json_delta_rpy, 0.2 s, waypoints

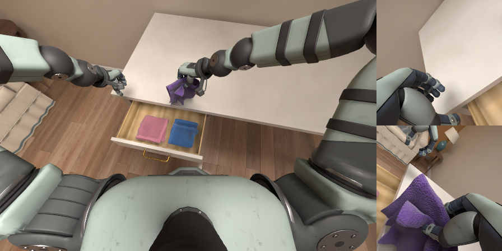R 493 15 963, 10 15 -98, 60 78 18, 5, tips 20 31 104, 19 51 106, 3 47 105, -9 40 101. L 486 277 942, -1 0 -100, -100 0 1, 40, tips 13 -13 104, 18 -66 105, 4 -66 105, -10 -66 102. Base. Head 0 66. Camera 114 1 1396, 41 0 -91, 0 -100 0

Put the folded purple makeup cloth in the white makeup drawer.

{"right": {"position": {"x": -19.0, "y": 16.6, "z": -1.0}, "rotation": {"roll": 0.9, "pitch": -0.8, "yaw": 6.3}, "grip": 0.00, "thumb": {"thumb_x": -3.0, "thumb_y": 32.5, "thumb_z": -17.9}, "index": {"index_x": -2.8, "index_y": -22.5, "index_z": -10.0}, "middle": {"middle_x": 0.8, "middle_y": -8.6, "middle_z": -4.0}, "ring": {"ring_x": 0.1, "ring_y": -0.5, "ring_z": -0.2}}, "left": {"position": {"x": -0.1, "y": 0.2, "z": -0.1}, "grip": 0.51, "thumb": {"thumb_x": -0.3, "thumb_y": 0.6, "thumb_z": 0.4}, "middle": {"middle_x": 0.1, "middle_y": -0.3, "middle_z": -0.3}, "ring": {"ring_x": 0.0, "ring_y": -0.1, "ring_z": 0.0}}, "base": {"forward": 0.0, "left": -0.2, "turn_left": 0.0}}
